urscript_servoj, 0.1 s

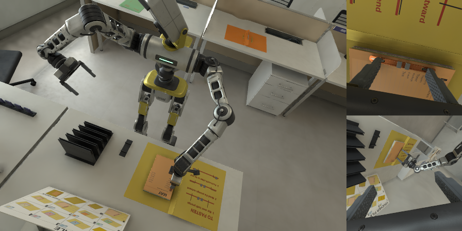R joints 136 10 129 103 64 106 60, 369 -317 334, 17 87 -46, -69 43 58, 110. L joints 89 28 -125 62 -72 59 118, 544 247 42, -1 0 -100, 100 -2 -1, 83. Torso joints 461. Base. Camera 910 161 1064, -59 -3 -80, -29 94 17
servoj([2.3661, 0.1708, 2.2547, 1.7923, 1.1105, 1.8525, 1.0533]) # right
rq_move(0) # right
servoj([1.5492, 0.4962, -2.1867, 1.0821, -1.2595, 1.0231, 2.0518]) # left
rq_move(62) # left
set_torso([0.461])
set_base([0.000, 0.000, 0.0000])

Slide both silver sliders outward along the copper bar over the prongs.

servoj([1.5427, 0.4918, -2.1840, 1.0703, -1.2547, 1.0275, 2.0441]) # left
rq_move(121) # left
set_base([0.000, 0.000, 0.0003])
